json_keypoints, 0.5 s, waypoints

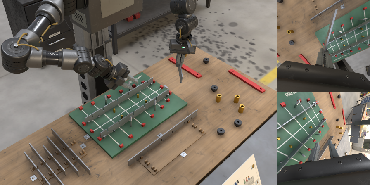R 448 -207 205, 31 66 -68, 27 62 73, 29. L 533 8 248, -3 -4 -100, -69 -72 5, 4. Base. Camera 1210 -937 1124, -52 52 -68, 71 71 1
{"right": {"points": [410.6, -287.1, 286.0, 441.7, -222.4, 186.8, 455.0, -192.3, 222.5]}, "left": {"points": [537.1, 13.4, 367.4, 525.1, -0.6, 248.2, 541.7, 16.5, 246.9]}, "base": [0.0, 0.0, 0.000]}

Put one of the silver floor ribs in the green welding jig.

{"right": {"points": [413.4, -351.0, 296.9, 412.6, -358.8, 174.7, 419.0, -311.2, 181.2]}, "left": {"points": [536.2, 12.7, 368.4, 526.2, 0.4, 249.0, 540.2, 14.8, 248.0]}, "base": [0.0, 0.0, -0.001]}
